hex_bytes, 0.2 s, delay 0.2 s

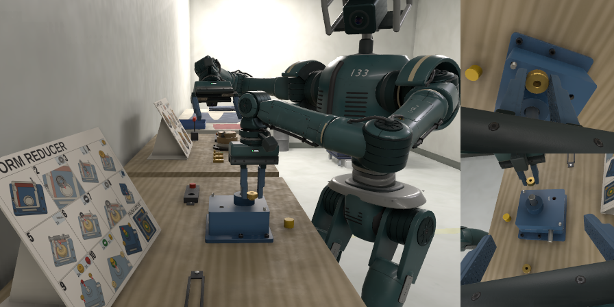R -30 112 1126, 22 65 -73, -96 0 -29, 110. L 54 275 900, -1 100 0, -99 -1 -13, 27. Base. Camera 392, 0 20 98, 100 -1 0

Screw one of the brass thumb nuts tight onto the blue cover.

8008008008008008000007F87F37FC8057FE7F7FFF800800800
